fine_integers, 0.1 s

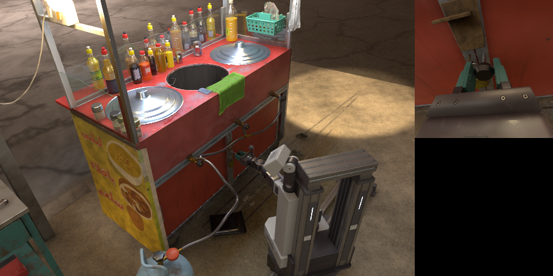R 644 214 286, 81 58 0, 58 -81 0, 37. Base. Camera -1039 706 1680, 81 -14 -58, -21 -97 -7
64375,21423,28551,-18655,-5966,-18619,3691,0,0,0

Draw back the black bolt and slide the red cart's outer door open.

60640,26221,28550,-18514,-6153,-18495,2702,-1,2,2
